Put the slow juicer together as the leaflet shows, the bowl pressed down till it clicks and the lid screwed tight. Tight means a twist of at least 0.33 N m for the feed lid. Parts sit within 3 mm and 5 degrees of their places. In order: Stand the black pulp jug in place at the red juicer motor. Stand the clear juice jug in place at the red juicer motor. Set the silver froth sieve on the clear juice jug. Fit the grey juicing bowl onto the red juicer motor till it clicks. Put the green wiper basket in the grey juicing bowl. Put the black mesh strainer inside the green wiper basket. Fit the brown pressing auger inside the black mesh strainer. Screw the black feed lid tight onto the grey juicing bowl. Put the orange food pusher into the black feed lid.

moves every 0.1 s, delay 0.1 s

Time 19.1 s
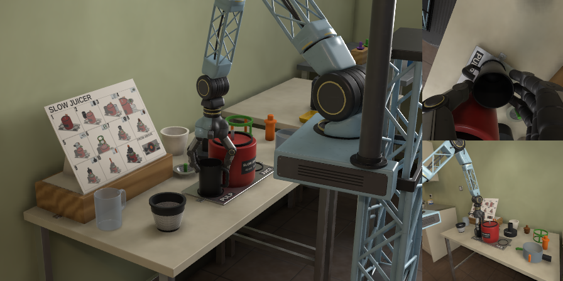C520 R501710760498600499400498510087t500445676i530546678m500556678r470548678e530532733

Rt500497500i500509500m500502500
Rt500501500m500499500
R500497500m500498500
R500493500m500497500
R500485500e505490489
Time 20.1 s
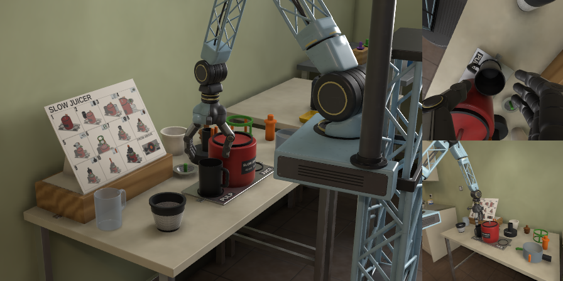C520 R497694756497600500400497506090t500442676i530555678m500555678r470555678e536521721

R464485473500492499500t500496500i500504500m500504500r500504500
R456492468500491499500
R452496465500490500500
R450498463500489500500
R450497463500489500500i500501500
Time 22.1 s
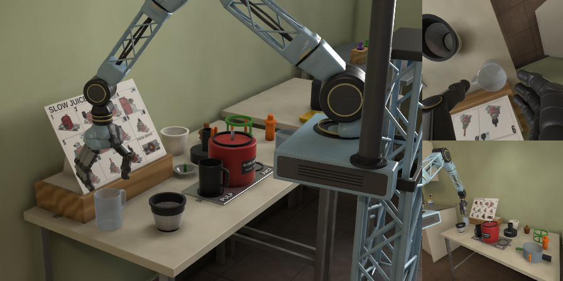C520 R421696700500600500413500452097t500439676i530559678m500559678r470559678e498541690

hold
R500504501
R500509501
R499518502
R499524502
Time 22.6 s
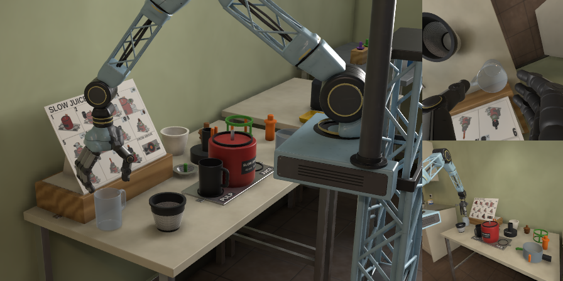C520 R421698700500600500412500452097t500439676i530559678m500559678r470559678e497542690

R500526501
R501524500t500502500i500498500m500499500r500498500
R501518500t500505500i500494500m500496500r500494500
R500511500t500509500i500491500m500492500r500491500
R500504500t500511500i500489500m500489500r500489500
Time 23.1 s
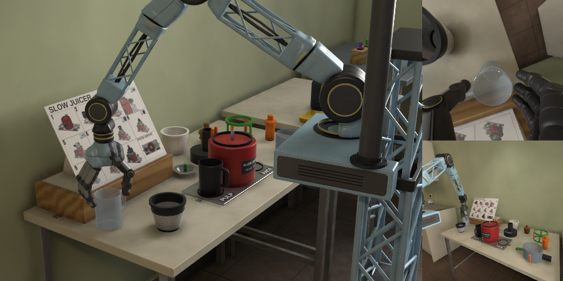C520 R421710701500600500412500452092t500441676i530555678m500557678r470555678e492550691

R500501500i500489500m500489500r500489500
Rt500507500i500495500m500495500r500495500
Rt500499499i500500501m500500499r500500501
Rt500504499i500499500m500497499r500499500
Rt500509499i500496500m500493500r500496500
Rt500514499i500493499m500491500r500493499
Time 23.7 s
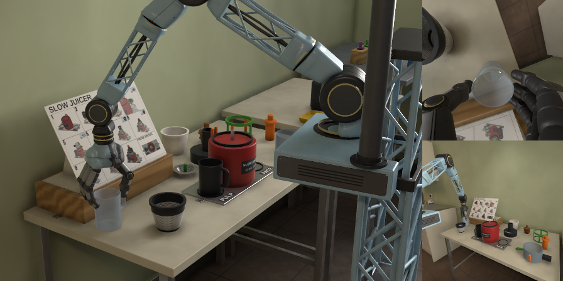C520 R421711701500600500412500452079t500449676i530546678m500550678r470546678e491550691

hold
R501499500t500514498i500494499m500486499r500493499
R500495500t500514498i500494499
R500489500
R500480500
R500472500
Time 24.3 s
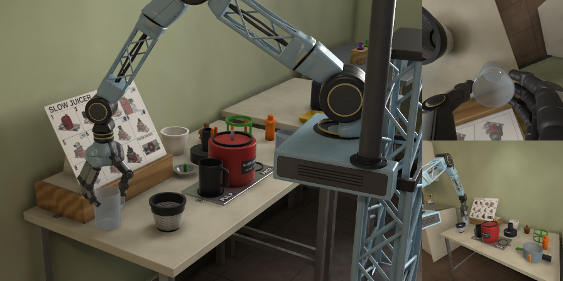C520 R421708701500600500412500452076t500451676i530542678m500551678r470542678e493547691

R500462500499500500500
R500455501
R501451502
R503452503500501500500
R509458509500503500500
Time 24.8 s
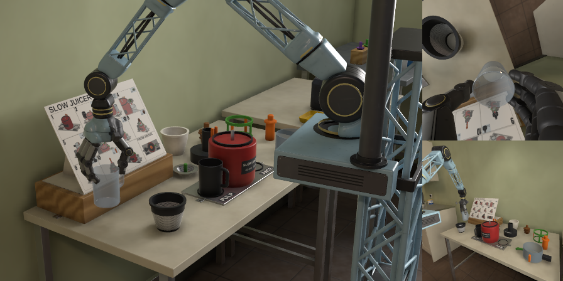C520 R421688701500600500413499452076t500451676i530542678m500551678r470542678e502537691

R517464517500506499500
R526473526500509499500
R532479533500512500500
R539485540500515499500
R544489544500516499500
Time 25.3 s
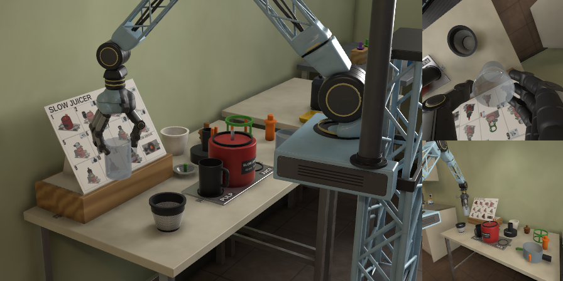C520 R432671711499600500407499464076t500451676i530542678m500551678r470542678e516524693

R545491544500516500500
R545491545500516500500
R545490545500517499500
R545491546500517499500e522489507
R545490545500516499500e521490506
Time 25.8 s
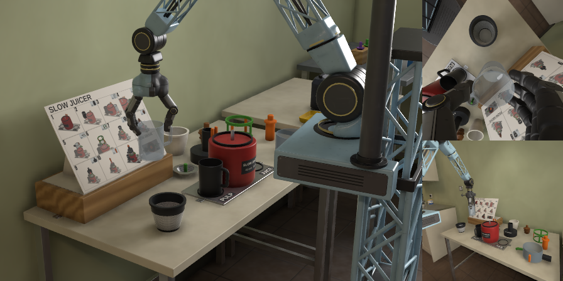C520 R456665736499600500400499494076t500451676i530542678m500551678r470542678e531516699

R545490545500516499500
R545491545500516499500
R545491545501516500500
R545490544501516500500
R546491545500517499500
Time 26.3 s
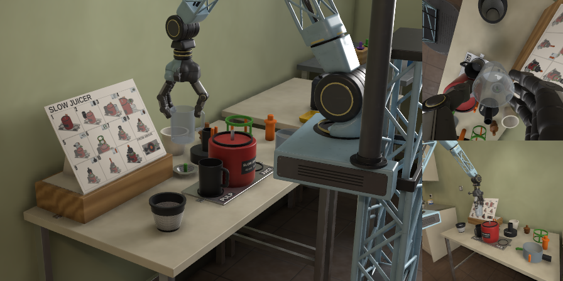C520 R480660760499600500403499524076t500451676i530542678m500551678r470542678e542511704

R545491546500517499500
R544492545500516500500
R545493545500516500500
R546495545500516499500
R545497545500517499500
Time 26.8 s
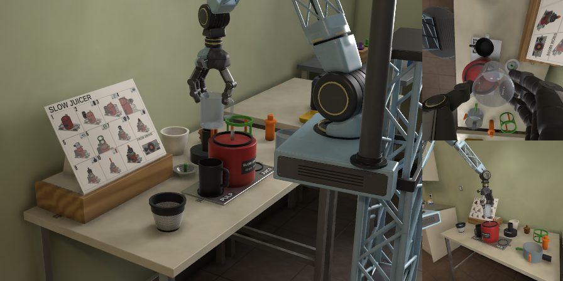C520 R505656785499600500415499553076t500451676i530542678m500551678r470542678e550510711

R544500545501517500500
R544506543501516500500
R542513542501515499500
R536523536500513499500
R529533529500510500500
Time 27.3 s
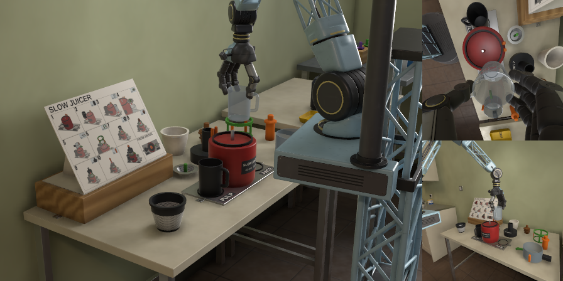C520 R531659811499600500437499578076t500451676i530542678m500551678r470542678e553516727

R522544522501508500500
R515551516501506500500
R509556509501503500500e488529533
R506556505501502500500
R503549502
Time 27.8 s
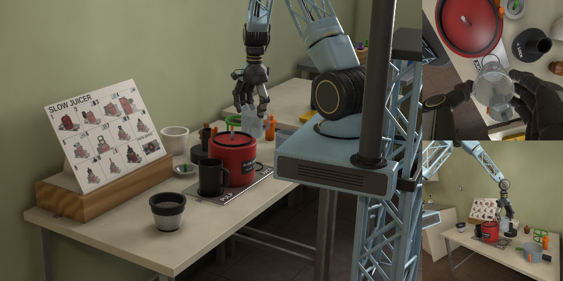C520 R541685821499600500447500585076t500451676i530542678m500551678r470542678e548531746

R502538501
R501525500501500500500
R500514500
R499506500
hold
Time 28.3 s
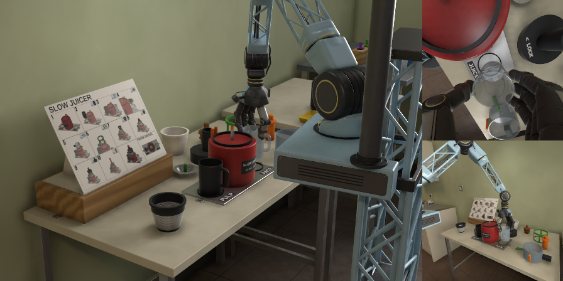C520 R541701822499600500448499585076t500451676i530542678m500551678r470542678e547539753

hold
hold
hold
R500501498
R499503496
R498505492500501499500
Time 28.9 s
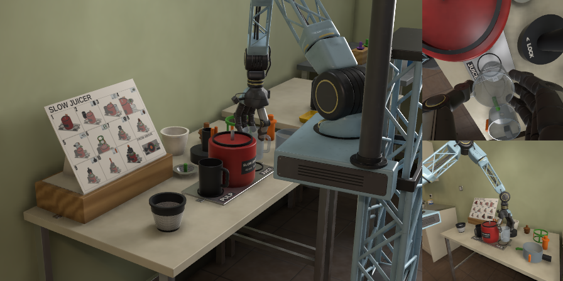C520 R541702821499600501448499585076t500451676i530542678m500551678r470542678e547539753

R496508490
R496510490500500499500
R497511492
R498510495
R499508497
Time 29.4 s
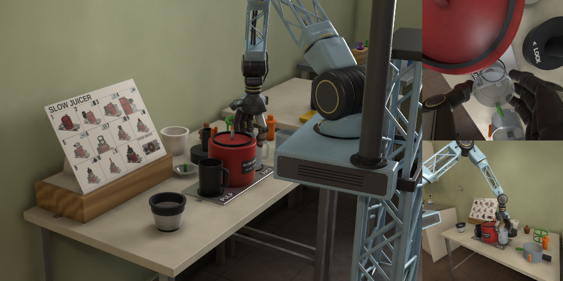C520 R539707817501600500448500586076t500451676i530542678m500551678r470542678e544541754

R500506499
hold
R500501500
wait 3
Rt500507500i500498500m500493500r500497500
R500499499t500501500i500499500m500499500r500499500
Rt500499500i500501500m500501500r500501500
R500499500
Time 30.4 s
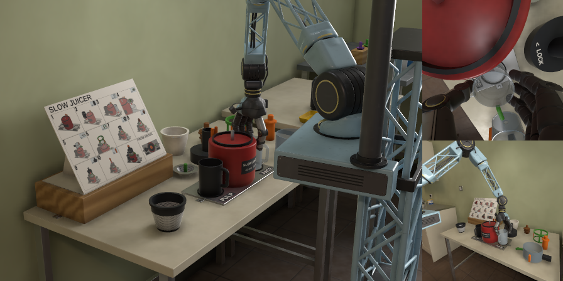C520 R539709816500600501448500586078t500450676i530542678m500551678r470543678e544542755

Rt500499500i500502500m500501500r500501500
Rm500501500r500502500
Rt500495500i500506500m500505500r500506500
Rt500492500i500512500m500508500r500511500
Rt500493500m500506500
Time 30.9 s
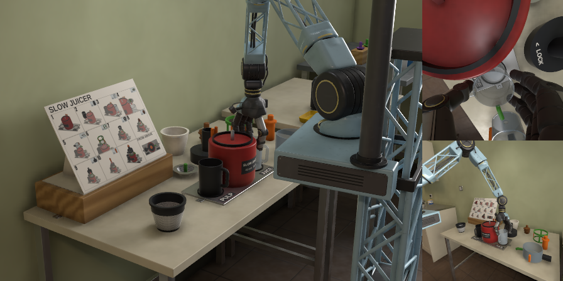C520 R539709816500600501448500586084t500447676i530546678m500555678r470547678e544542755

Rt500497500i500507500
Rm500499500
R500497500
R500492500m500497500
R500484499
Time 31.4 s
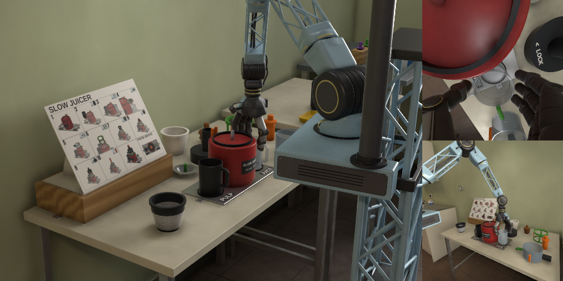C520 R539708816500600500448500586093t500443676i530555678m500559678r470554678e544541754

R500476499m500497500
R496467499500502500500
R489461498500505500500t500499500i500501500m500499500r500501500
R479460497500508499500t500496500i500505500m500504500r500505500
R469462494500512499500t500492500i500508500m500507500r500508500
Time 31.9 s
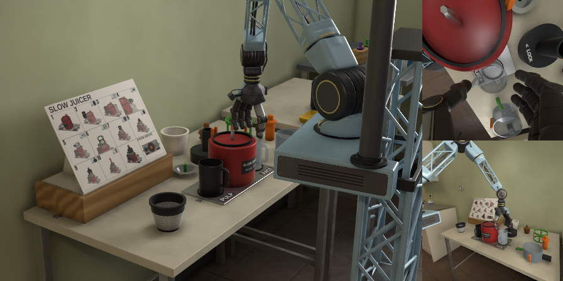C520 R537694816500600501451499587090t500443676i530555678m500556678r470554678e544533745

R458470492499517500500t500491500i500509500m500509500r500509500
R448479490499522500500i500506500
R442490490500524500500
R440501488500524500500
R443512488500523500500
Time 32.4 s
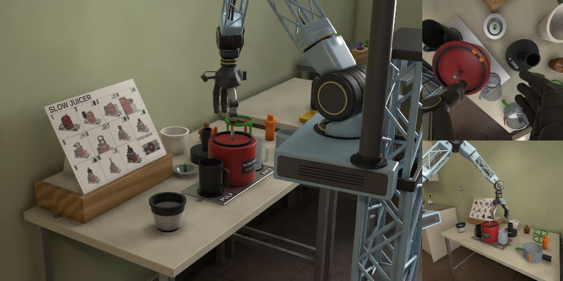C520 R510680810500600500488500599107t500434676i530564678m500564679r470564678e527531729

R448523490500522500500e459526490
R453534491500520500500e460532495
R458542492500517501500e465535500
R466546493500514501500e470536504
R473547495501511501500
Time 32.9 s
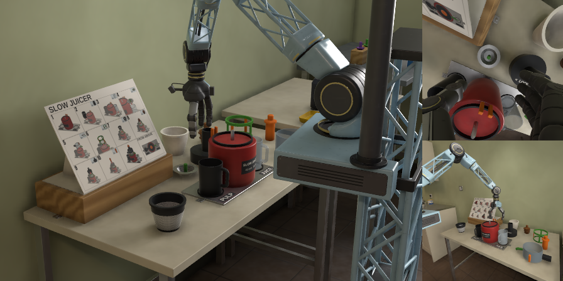C520 R484696805501600499525501597108t500433676i530564678m500565679r470564678e507549726

R481542497501508501500
R488535497500505501500
R495525499
R499516500501501501500
R500507500
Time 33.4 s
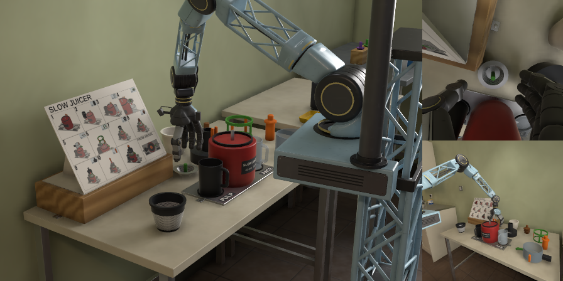C520 R476714804500600499536501593108t500433676i530564678m500565679r470564678e500560730

R500503499
hold
hold
hold
R501503500
R502508501
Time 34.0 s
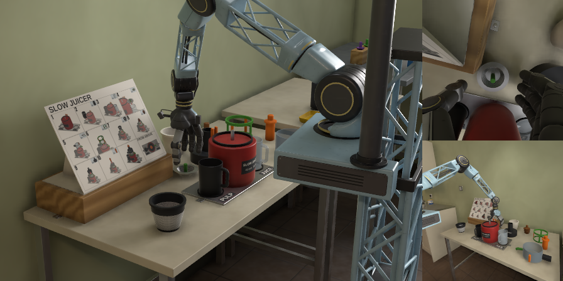C520 R476717804500600500536500593108t500433676i530564678m500565679r470564678e500561730

R502515501
R502520501500500499500
R502522501
R501522500t500504500i500498500m500500499r500498500
R501516500t500508500i500495500m500496500r500495500
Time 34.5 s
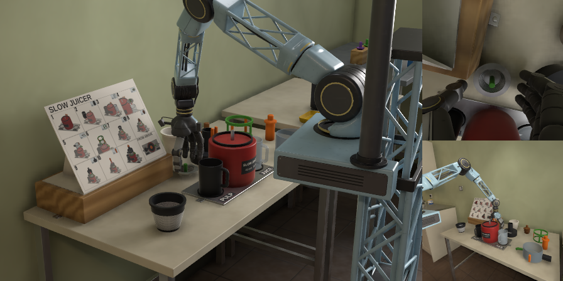C520 R477726804501600500536500593108t500433676i530564678m500565679r470564678e498569734

R500510500t500511500i500491500m500493500r500491500
R499504500t500510500i500489500m500490500r500489500
Ri500489500m500489500r500489500
Rt500505500i500495500m500495500r500495500
Rt500494500i500500501m500499500r500500501
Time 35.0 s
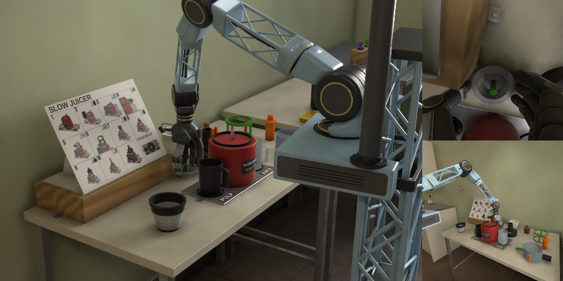C520 R477730804501600500536500593090t500443676i530553678m500557678r470553678e498570735

Rt500498500i500501500m500499500r500501500
Rt500502500i500498500m500497500r500498500
R500499500t500508500i500494499m500493500r500494499
R500495500t500508500i500494500r500494500
R500490500t500508500i500494500m500492500r500494500
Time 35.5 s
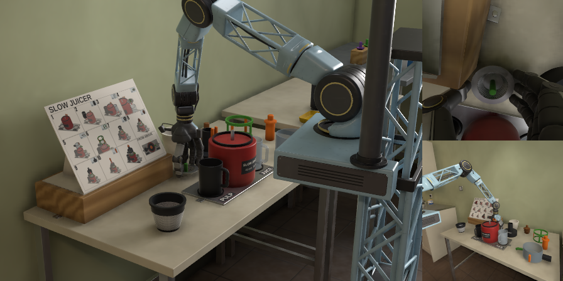C520 R477729804501600500536500593089t500443676i530548678m500556678r470548678e498570735

R500481500t500508500i500495500m500490500r500495500
R500473500
R500464500t500509500
R501457500
R502452501500499500500
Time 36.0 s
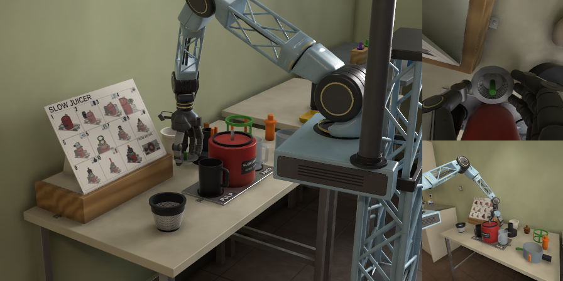C520 R477713804500600500536500593088t500443676i530546678m500555678r470546678e501559730

R504451501499498500500
R510451502499497500500e514471485
R517452504500494500500e517470487
R526456507500490500500e524470495
R536463510499487499500e529471502
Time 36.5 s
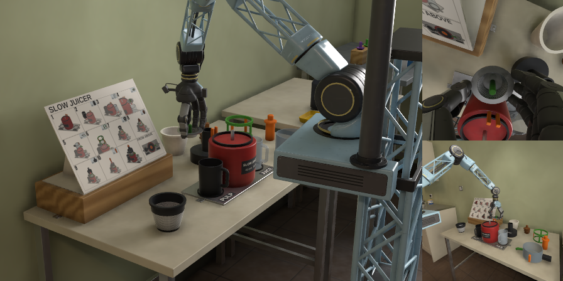C520 R483689805499600500529500596088t500443676i530546678m500555678r470546678e508545723

R546473513499484499500e532475508
R552481513499482500500e534479512
R556492514500480500500e535484517
R558501515500479500500e534489522
R558509515499480500500e532495525
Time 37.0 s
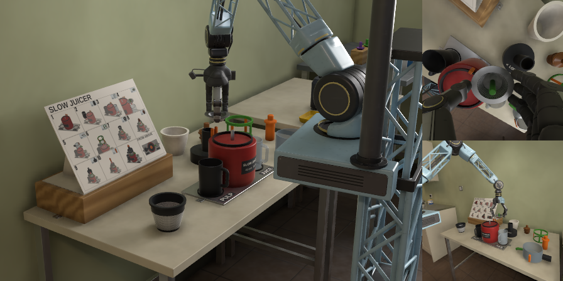C520 R510679812500600500496500600088t500443676i530546678m500555678r470546678e526532728

R557515515499481500500
R550522513500483500500
R542526510500485500500
R531525507500489500500
R522522505500492500500
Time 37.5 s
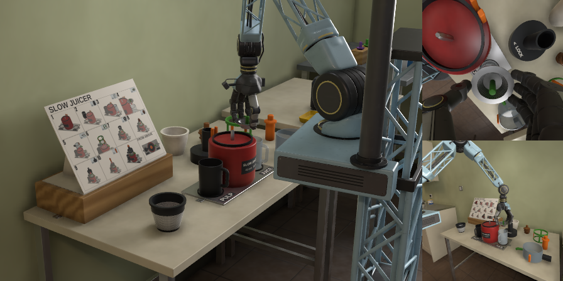C520 R536690819500600499464501593088t500443676i530546678m500555678r470546678e541532743

R512516503
R504510501
R500505500501500500500
hold
hold
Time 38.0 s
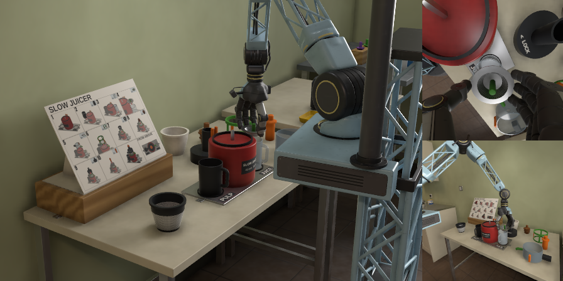C520 R541696821499600500459500591088t500443676i530546678m500555678r470546678e545536749

hold
R500501498
R499503496500500499500
R498506494
R497510492501500499500
R498513493501500499500
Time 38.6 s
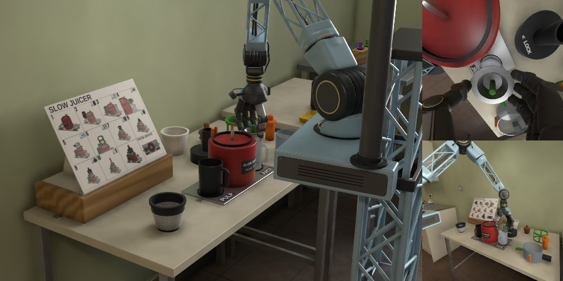C520 R540698819500600500460500591088t500443676i530546678m500555678r470546678e543537749

R498513495
R499512497
R500510498
R500506500
R500503500
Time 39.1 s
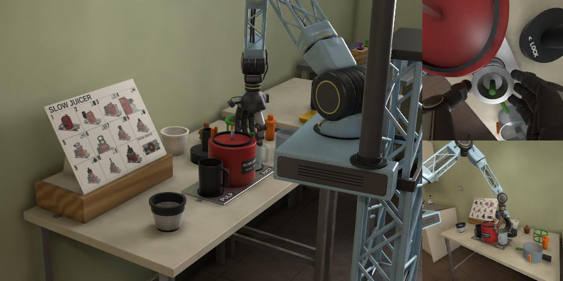C520 R540705817501600500459500591088t500443676i530546678m500555678r470546678e541540751

R500501500
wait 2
Rt500505500i500499500m500495500r500498500
R500499500t500501500i500500501m500500501r500500501
Rt500499500i500501500m500501500r500501500
Rt500499500
Rt500499500i500501499m500501499r500501499
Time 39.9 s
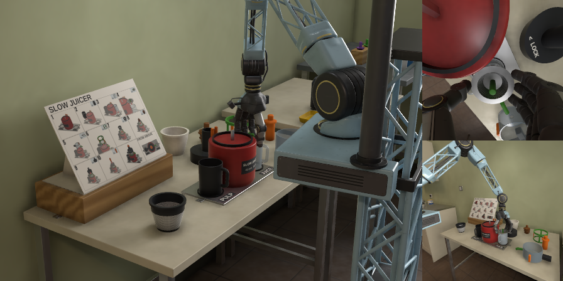C520 R540705817501600501459500591091t500442676i530547679m500556679r470547679e541540751

Rt500499500i500502500m500501500r500502500
Rt500495500i500505500m500505500r500505500
Rt500492500i500510500m500506500r500510500
Rt500494500i500512500r500511500
Rt500497500i500509500m500502500
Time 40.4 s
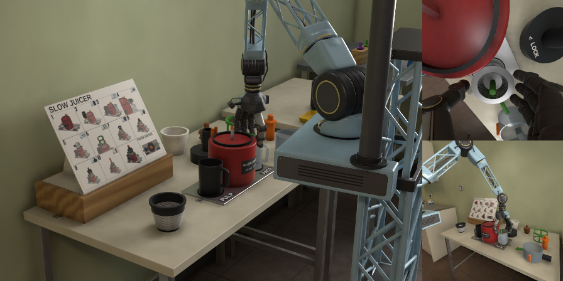C520 R540705817501600501459500591101t500437676i530554678m500561678r470554678e542540751

Rt500501500m500499500
R500496500m500498500
R500491500
R501484500
R503478502500502499500
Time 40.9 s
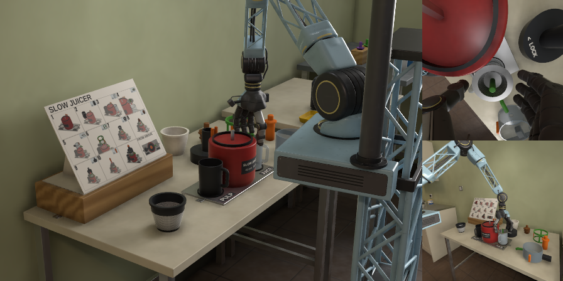C520 R540701817501600501459500591101t500437676i530560678m500561678r470560678e542538749

R507476508500507499500
R512478515500512500500t500499500i500502500m500501500r500502500
R521486524499519500500t500496500i500505500m500505500r500505500
R529494532500526501500t500492500i500508500m500508500r500509500
R534505539500532501500t500489500i500510500m500511500r500511500
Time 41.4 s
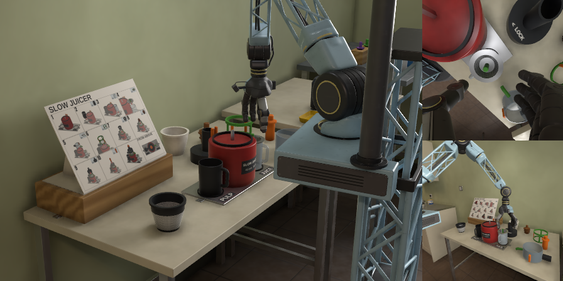C520 R547692825502600500482500598105t500435676i530563678m500563678r470563678e543535748

R539512543500535500500t500488500i500511500m500511500r500511500
R541517545500537500500t500488500i500512500m500511500r500511500e499536532
R540519546501537500500t500488500i500512500m500511500r500511500e502538533
R538520544501536500500t500489499m500508499r500508499e506540533
R538521542501534500500t500494499
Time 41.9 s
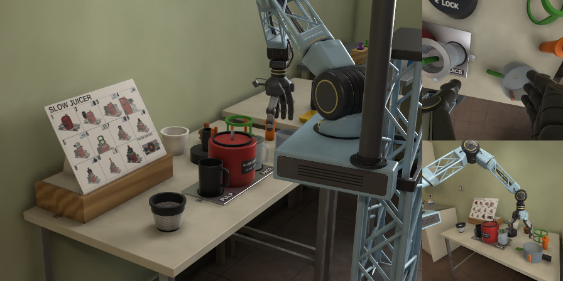C520 R570700851500600499553501585142t500416676i530582678m500582678r470582678e545556767

R532520536501529500500m500502500r500502500
R526516529501524500500
R518511520502517500500
R511507512502510500500
R505504505501505500500
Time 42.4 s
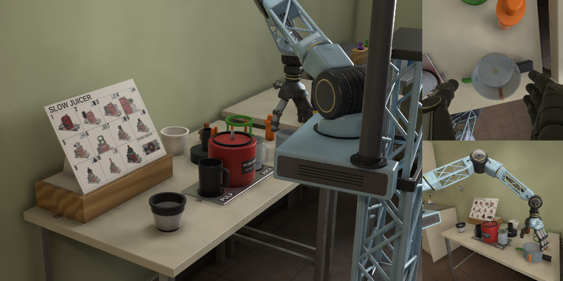C520 R582708865500600499582501557147t500414675i530583678m500584678r470584678e550571778

R502501502
hold
hold
R499500499
hold
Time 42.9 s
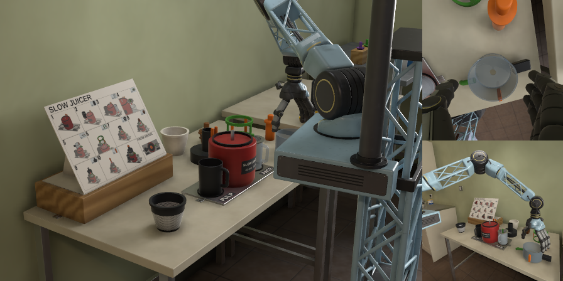C520 R583709866500600499583501556147t500414675i530583678m500584678r470584678e551572778

hold
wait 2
R500503499
R501506499
R502512499
R502517499
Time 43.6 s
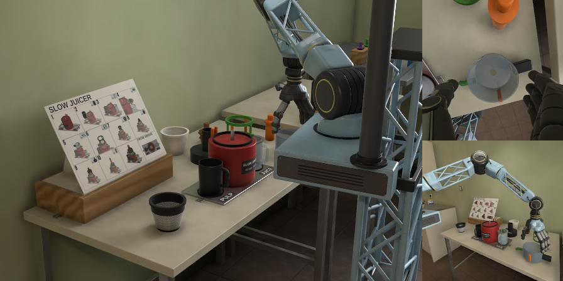C520 R583711865500600499583501556147t500414675i530583678m500584678r470584678e551573779

R501520499500500499500
R501518499t500504501i500499500m500499500r500499500
R500513500t500507501i500496500m500495500r500495500
R501508500t500510501i500492500m500492500r500492500
Rt500511500i500490500m500490500r500490500
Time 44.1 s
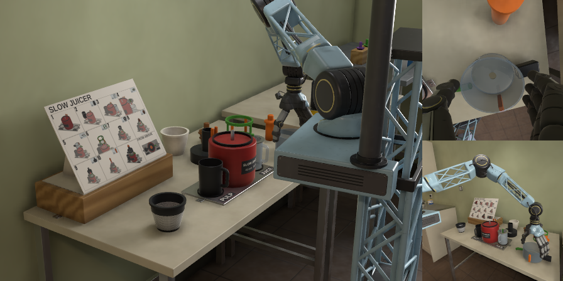C520 R583719865500600499583500556139t500418676i530581679m500580678r470580678e551578781

Ri500490500m500490500r500490500
Rt500494500i500490500m500495500r500489500
Rt500501501i500499500m500497500r500499500
Rt500519504i500494502m500490502r500494502
Rt500538503i500487502m500482503r500487502
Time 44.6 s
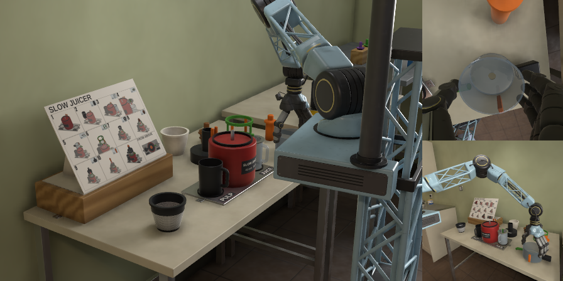C520 R584720865500600499583500556128t500422677i530569679m500574678r470569679e551578781

R500500500t500540502i500483502m500477503r500482502
Rt500540499i500480500m500471501r500477500
Rt500540498i500479500m500470501
hold
Ri500481500
R501500500
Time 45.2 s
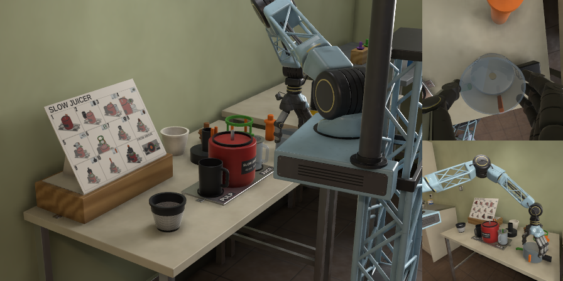C520 R584720865501600500583500556125t500425677i530566679m500573678r470567679e551578781

R501500500
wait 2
R500495500
R499490499500499501500
R496481495500494501500
R492474490500489500500e495476488
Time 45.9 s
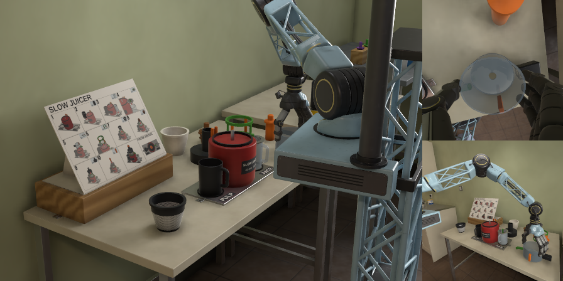C520 R583717865500600500582500557125t500425676i530566679m500573678r470567679e551577780

R486464484500481500500e492467481
R481459478500474500500
R476457471500466500500
R472458466499461500500
R469460464499458500500
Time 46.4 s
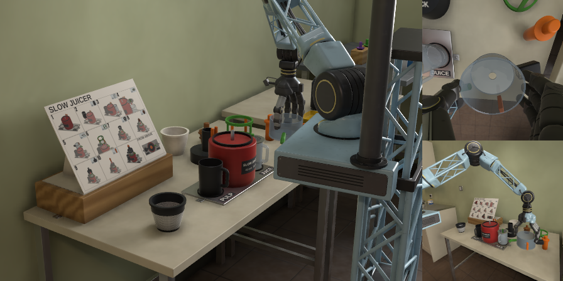C520 R574698853500600501546499589125t500425676i530566679m500573678r470567679e549557769

R469462463499457500500
R469466463499456500500
R469470463498456500500
R469475463498457500500
R469478463499457501500
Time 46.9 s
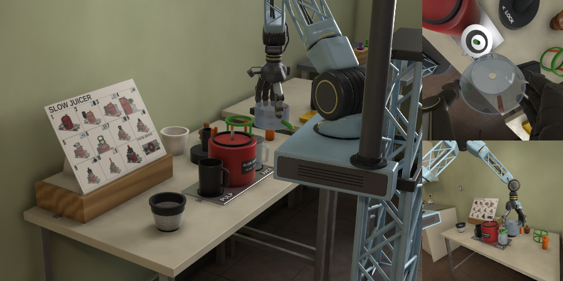C520 R556679831500600500459500591125t500425676i530566679m500573678r470567679e553530747

R468479463499457501500
R469480463499457500500
R469482463499457500500
R469483463499457500500e506482476
R470485464499458501500e505484478
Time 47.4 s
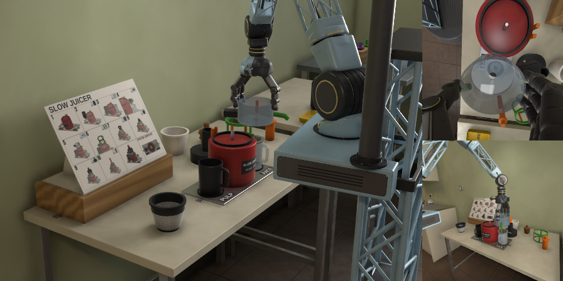C520 R539669811500600500405500532125t500425676i530566679m500573678r470567679e558518732

R469489464499458501500e506487481
R470493465499459500500
R472496466500461500500
R476499471500467501500
R482500478499474501500
